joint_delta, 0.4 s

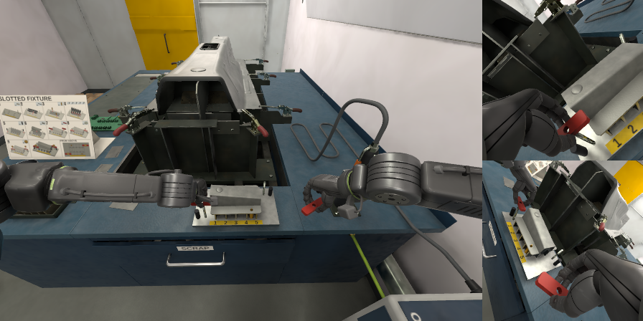R joints 119 70 -121 137 69 -52 44, 424 -188 938, 0 0 -100, 87 50 0, 15, tips 12 25 104, 19 53 106, 6 53 105, -8 36 47, -18 36 43. L joints 95 44 -112 123 42 -69 91, 497 125 857, 4 1 -100, -100 3 -4, 15, tips 13 -25 104, 20 -53 106, 6 -52 105, -9 -36 47, -18 -35 42. Torso joints 649. Base. Head 0 40. Camera 138 0 1329, 76 0 -65, 0 -100 0

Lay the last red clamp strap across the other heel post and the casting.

R500500500500500500500485t502517494i499491497m500493497r500499500l500500500 L496489497501481479516485t501483494i499506498m499511495r500500500l500500500 B500500500 E501500
